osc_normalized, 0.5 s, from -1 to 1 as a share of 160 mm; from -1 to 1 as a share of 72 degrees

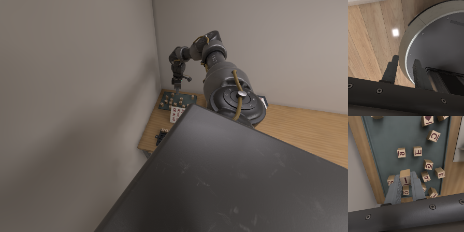R 444 -679 958, 1 0 -100, -48 88 -1, 19. L 73 254 480, 0 0 -100, 0 -100 0, 30. Base. Head -58 53. Camera 90 -64 1571, 32 -51 -80, -85 -53 0

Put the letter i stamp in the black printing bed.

[-0.285, 0.596, 0.320, 0.000, 0.004, 0.333, 0.84, 0.000, 0.000, 0.000, 0.000, 0.000, 0.000, 0.45, 0.000, 0.000, 0.000, 0.000, 0.000]
